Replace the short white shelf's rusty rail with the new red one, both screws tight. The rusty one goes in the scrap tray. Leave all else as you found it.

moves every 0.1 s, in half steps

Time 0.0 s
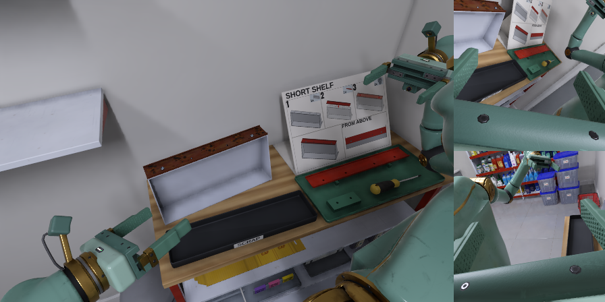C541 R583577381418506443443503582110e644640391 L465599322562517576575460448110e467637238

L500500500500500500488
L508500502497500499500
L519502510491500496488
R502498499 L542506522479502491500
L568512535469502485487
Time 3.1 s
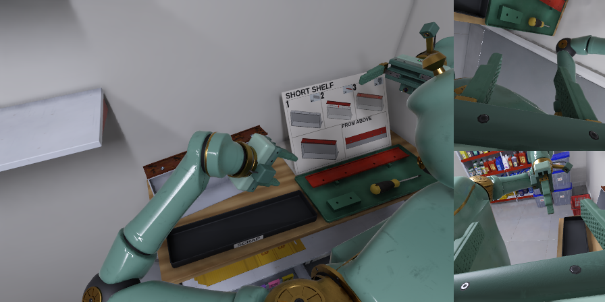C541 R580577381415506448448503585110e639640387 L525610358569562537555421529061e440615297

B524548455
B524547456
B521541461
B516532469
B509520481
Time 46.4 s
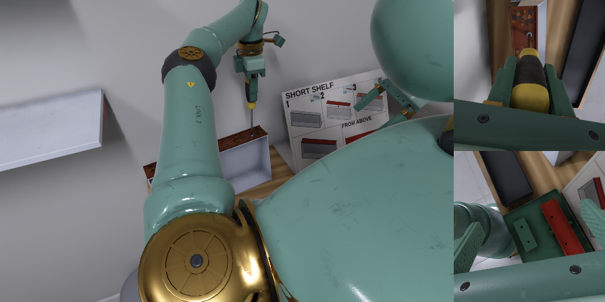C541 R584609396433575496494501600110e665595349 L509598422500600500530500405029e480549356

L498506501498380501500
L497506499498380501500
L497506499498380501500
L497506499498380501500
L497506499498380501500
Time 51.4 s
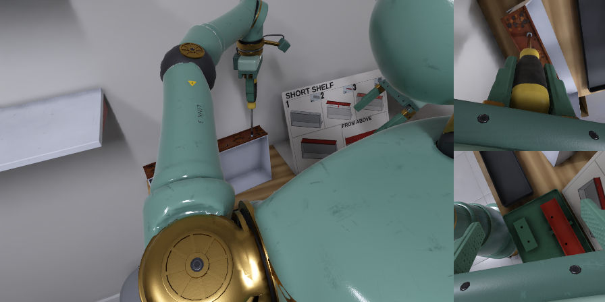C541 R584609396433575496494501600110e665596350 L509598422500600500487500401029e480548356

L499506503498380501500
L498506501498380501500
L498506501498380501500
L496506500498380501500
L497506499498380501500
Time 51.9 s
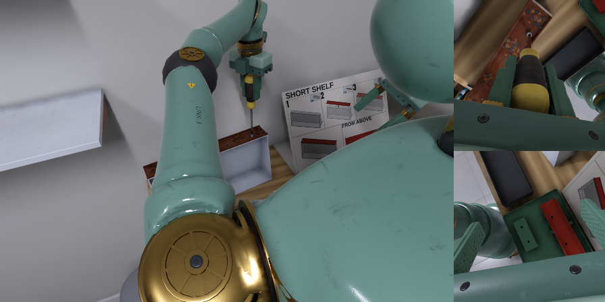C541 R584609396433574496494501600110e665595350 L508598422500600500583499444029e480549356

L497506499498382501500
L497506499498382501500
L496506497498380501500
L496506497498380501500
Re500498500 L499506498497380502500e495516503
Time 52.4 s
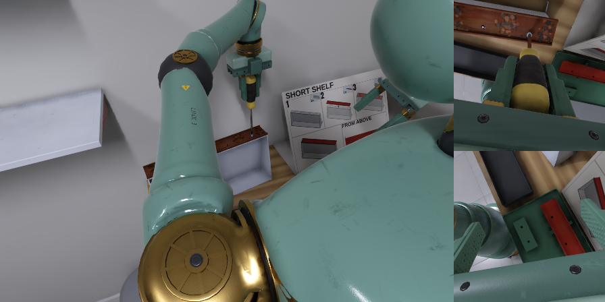C541 R584609396433574496494501600110e665595350 L508598422501600500588499548029e478550356

L499506498497380502500
L501504497498380501500
L500504496498380501500
L500504496497380499500
L501504497497380499500
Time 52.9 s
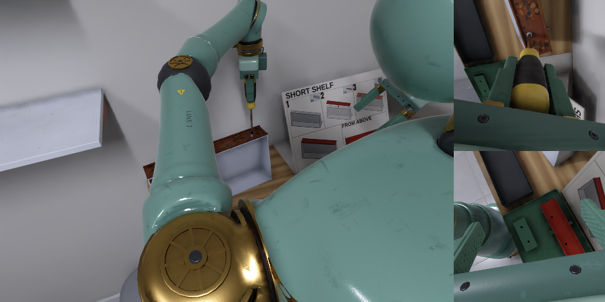C541 R584609396433575496494501600110e665595349 L508598421500600501497499600029e477553357

L501504497496380500500
L502504499497380502500
L502504499498380501500
L501504497498390501500
L499504498499430498500
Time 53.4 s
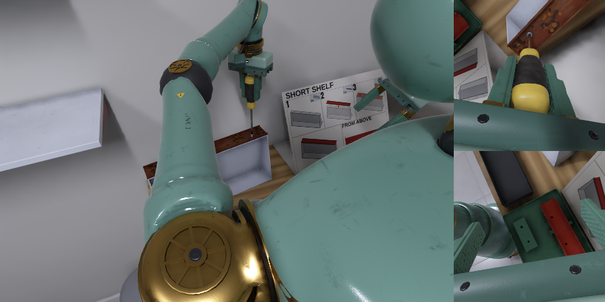C541 R584609396433575496494501600110e665595349 L508598421500600500415500553029e477555357

L500504500499472498500
hold
hold
L502498499
L499490498
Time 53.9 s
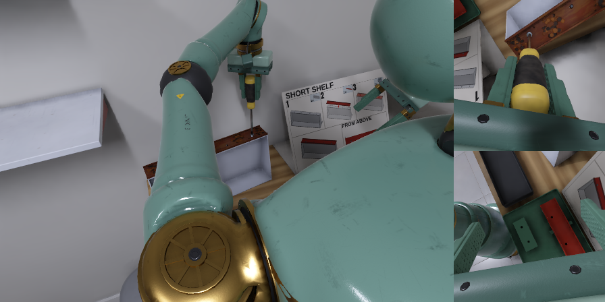C541 R584609396433575496494501600110e665595349 L508598421500600500406500534029e477555357

L499476498500504500500
L495466496500510500500
L489470492500526500500
L475478489500546500500
Re498500501 L462490485502572499500e454498491
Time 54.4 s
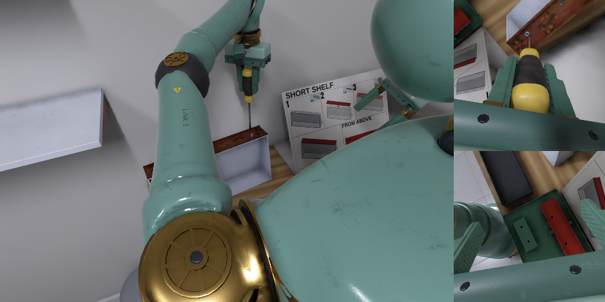C541 R584609396433574496494501600110e665595349 L507592420500600500412501547029e475550356

L454496480502592499500
L448500476502602499500
L447500475501604502500
L447500475501606502500
L448500476500608500500
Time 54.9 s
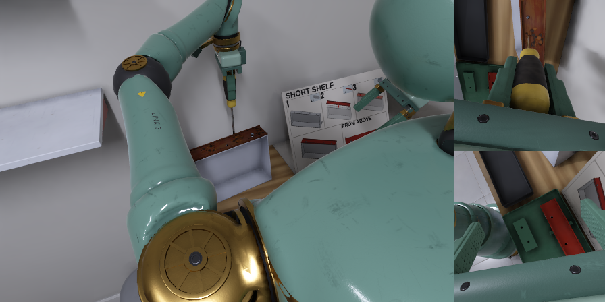C541 R584609396433574495494501600110e665595349 L492592414500600500490500600029e459549351

L448500476500608500500
L447498475502608499500
L447500475502608499500
L448500476500608500500
L448500476500608500500
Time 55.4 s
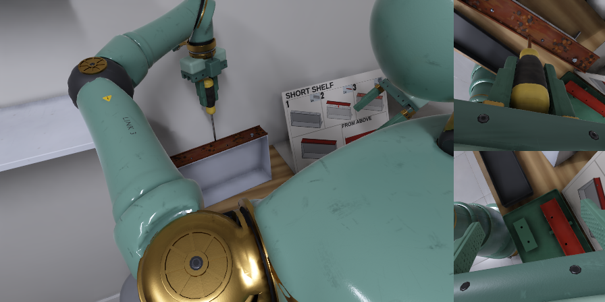C541 R583609396433574495494501600110e665595349 L478593408500600500579500562029e447546344

L448500476502608499500
L447498475502608499500
L447500475500606500500
L448500476501608502500
L448500476500608500500
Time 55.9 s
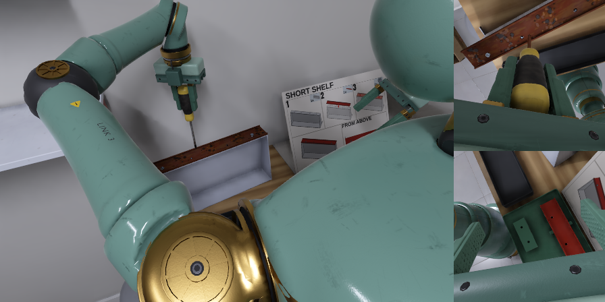C541 R584609396433574496494501600110e665595349 L464593401500600500594500467029e437543335

L446498477500608500500
L447500475502608499500
L447500475502608499500
L448500476500606500500
L452498479500600500500
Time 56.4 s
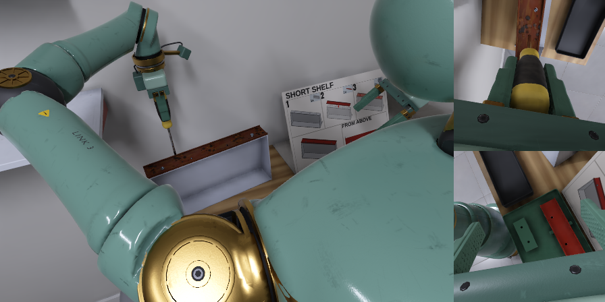C541 R583609396433574496494501600110e665595349 L451593395501600500532500405029e429541326

L457500480501590502500
L468500484501568502500
L478498489500544500500
L490498494500522500500
L497498499500508500500
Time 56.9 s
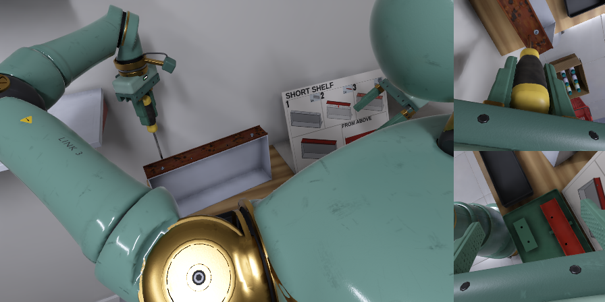C541 R583609396433575496494501600110e665595349 L442594392501600500470500405029e426540321

hold
hold
L501508490500484500500
L500516484499468503500
L500516484499464503500
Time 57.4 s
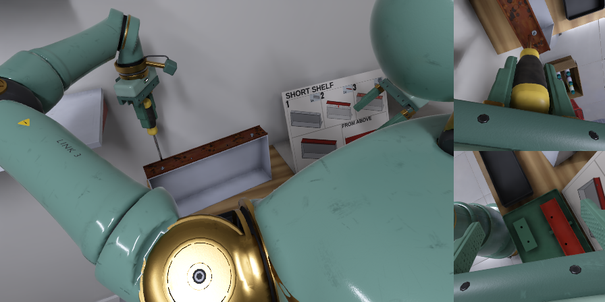C541 R584609396433575496494501600110e665595349 L442595390500600500480500402029e425541320

L499512487500464500500
L500508491499462498500
L500506496500466500500
L499506498500480500500
L501510497500492500500
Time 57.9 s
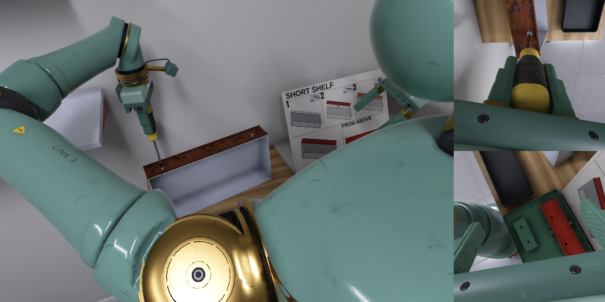C541 R583609396433575496494501600110e665595349 L442598388500600500508500400029e424543319

L502512499
L500510500500496500500
L499506498500476500500
L499506498500450500500
L498506501500420500500
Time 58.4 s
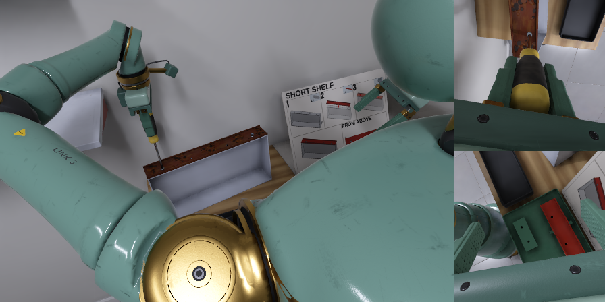C541 R584609396433574496494501600110e665595349 L442600388499600500528500404029e423545319

L498504501499398498500
L497504499500388500500
L497504499500386500500
L496504497500384500500
L496504497500386500500
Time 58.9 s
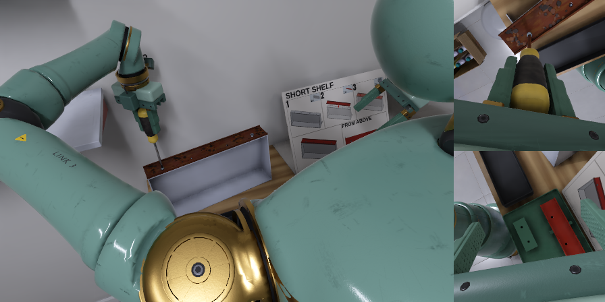C541 R584609396433574496494501600110e665595349 L442600388499600500592500462029e422547319

L496504497499386498500
L496504497499386498500
L498504497498386501500
L501504497498386501500
L500504496498386501500
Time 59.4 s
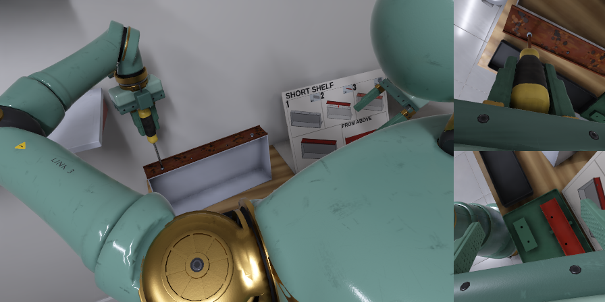C541 R584609396433574496494501600110e665595349 L441600388499600500572500570029e422550319

L498504497499386498500
L498504497499384498500
L500504496499384498500
L503504496497386499500
L501504497497386499500
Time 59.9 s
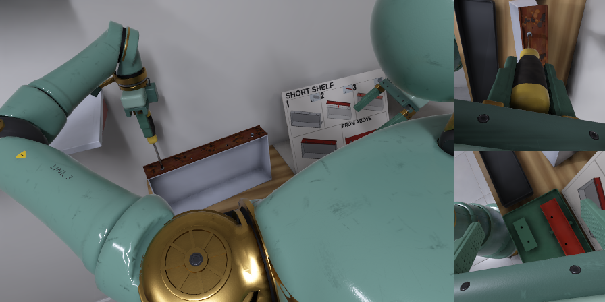C541 R584609396433575496494501600110e665595349 L441600388500600500475499597029e421554319

L501504497499386498500
L503504496499386498500
L502504499499386498500
L502504499499394498500
L502504499499432498500
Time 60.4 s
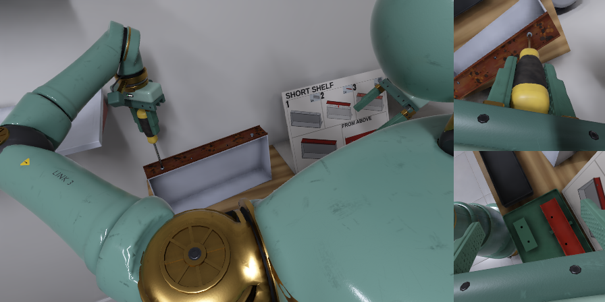C541 R584609396433575496494501600110e665595349 L442600387499600500404499528029e421558320

hold
hold
hold
L500496500
L500490500500508500500
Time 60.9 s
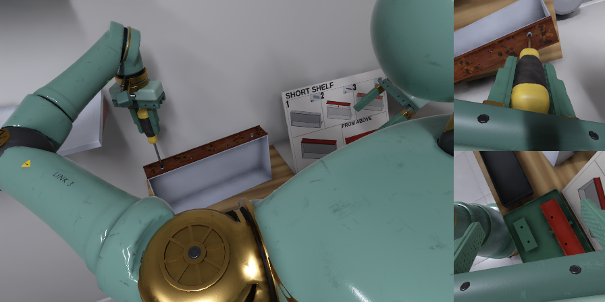C541 R584609396433575496494501600110e665595349 L442599387500600500401500517029e421559320

L499490498500548500500
L501494497500592500500
L499496498500614500500
L498498501500618500500
L498498501501618502500
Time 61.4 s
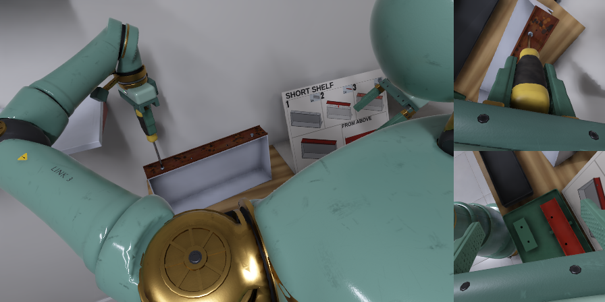C541 R584609396433575496494501600110e665595349 L441598387500600499443501582029e421555320

L498498501501618502500
L498498501500616500500
L500498500500616500500
L501500502502618499500
L501498502502618499500
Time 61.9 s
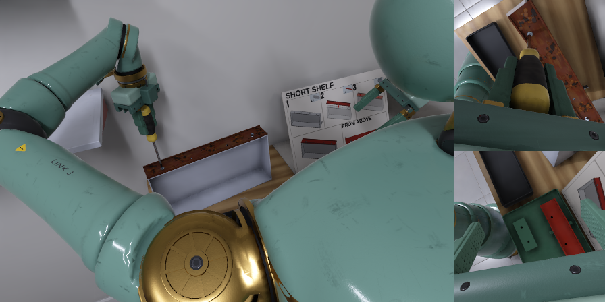C541 R584609396433575496494501600110e665595349 L441598388500600500546500589029e422551319

L501498502500618500500
L501498502500618500500
L500498500500618500500
L502498499502618499500
L504498500502618499500
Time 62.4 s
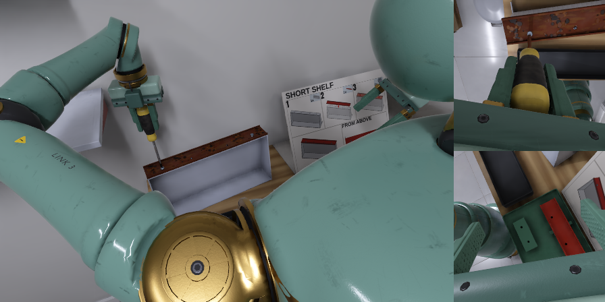C541 R584609396433575496494501600110e665595349 L441598388500600500600500499029e422547319

L502498499500618500500
L502498499500618500500
L502498499500618500500
L503498498500618500500
L503500496500618500500
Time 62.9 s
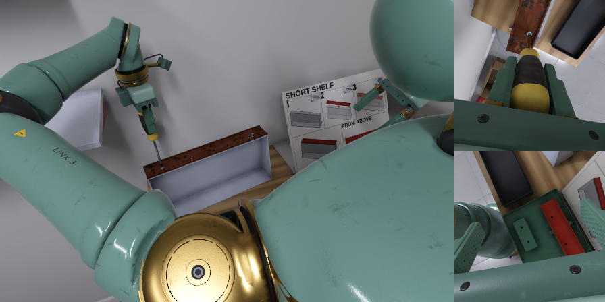C541 R584609396433575496494501600110e665595349 L442598388500600500545500411029e423544319

L501500497500620500500
L501498497500610500500
L501498497500570500500
hold
L500498500500504500500
